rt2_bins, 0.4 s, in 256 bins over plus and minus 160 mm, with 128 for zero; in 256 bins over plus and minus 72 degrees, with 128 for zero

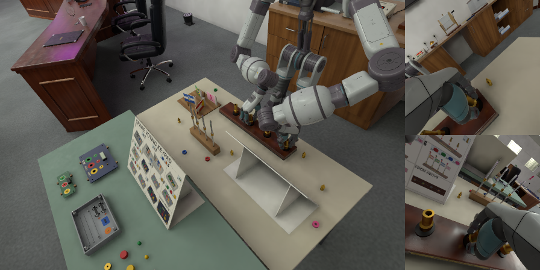R 481 114 59, 0 1 -100, 98 -21 -1, 19, tips 20 36 153, 33 76 154, 9 76 155. L 477 363 58, 1 -2 -100, 98 -21 1, 18, tips 21 -37 153, 33 -76 155, 9 -75 154. Base. Camera 1160 815 1017, -31 -61 -73, -80 58 -14

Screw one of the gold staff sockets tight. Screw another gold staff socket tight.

0 128 128 129 128 128 111 247 128 128 128 128 128 128 128 127 127 128 128 128 128 129 112 249 128 128 128 128 128 128 128 128 128 128 128 128
